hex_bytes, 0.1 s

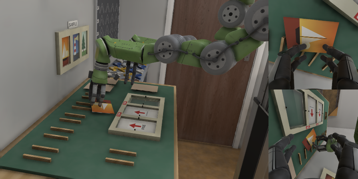R -5 350 1155, -13 52 -85, -8 -86 -51, 107, tips 18 -61 147, 18 61 147, -18 61 146, -18 -61 146. L -149 435 994, -15 99 -5, 28 0 -96, 44, tips 18 33 147, 18 -26 146, -18 -27 147, -18 30 147. Base. Camera 489, 2 35 94, 100 -7 0

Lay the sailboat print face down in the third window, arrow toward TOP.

80080080080080080025C800800800800800800800800800800800800800800800800800800BB88007E68008008138008008138008007EE800800800800
